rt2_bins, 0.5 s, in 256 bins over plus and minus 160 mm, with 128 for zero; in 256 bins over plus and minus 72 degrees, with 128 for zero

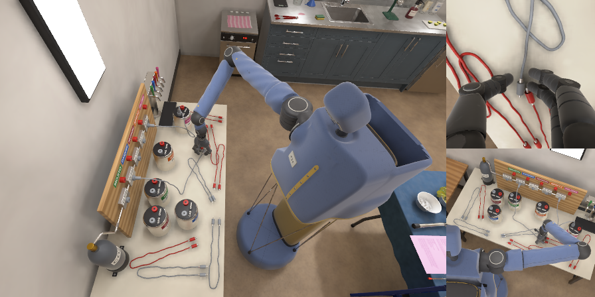R 447 -572 38, -1 1 -100, 79 -62 -1, 28, tips 0 -26 176, 15 24 178, -15 24 178. Base. Camera 656 350 1460, -21 -53 -82, -95 29 6

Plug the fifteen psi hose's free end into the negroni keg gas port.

0 120 130 119 128 128 128 209 128 128 128 128 128 128 128 128 128 128 128 128
